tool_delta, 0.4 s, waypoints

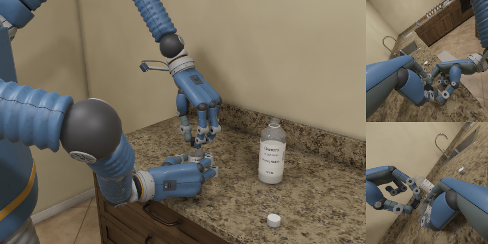R 34 563 1094, 33 14 93, 94 0 -33, 44, tips 27 38 198, 42 108 199, 11 108 199, -19 69 90. L 35 488 1104, 0 100 0, -67 0 74, 25, tips 35 -48 198, 43 -101 200, 10 -97 198, -19 -69 90. Camera 649, -1 37 93, 100 2 0

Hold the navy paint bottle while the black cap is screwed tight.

R499500501502500500486t500532491i498487496m500485496r500499501 L501500496500500494529t494516500i499484500m501479501r500502508
